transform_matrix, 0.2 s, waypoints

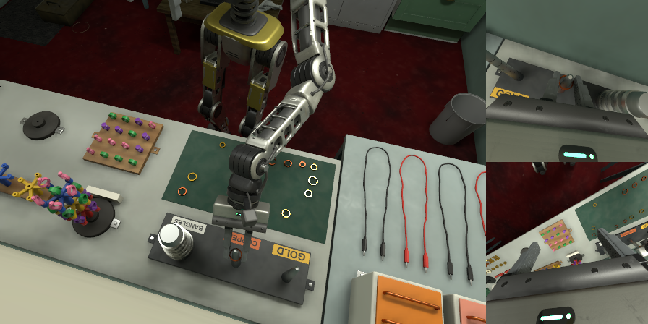R 402 35 401, 0 0 -100, 0 100 0, 110. L 703 416 130, 66 25 -71, 36 -93 0, 27. Base. Camera 799 484 759, -42 -24 -88, -51 86 1
right matrix: -1.000 0.000 0.000 0.402 0.000 1.000 0.000 0.035 0.000 0.000 -1.000 0.401; gripper: 0.110
left matrix: 0.660 0.360 0.659 0.703 0.256 -0.933 0.253 0.416 0.706 0.002 -0.708 0.130; gripper: 0.027
base: 0.000 0.000 0.000

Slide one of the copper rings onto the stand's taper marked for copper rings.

left matrix: 0.660 0.360 0.660 0.703 0.255 -0.933 0.253 0.416 0.707 0.001 -0.708 0.095; gripper: 0.000
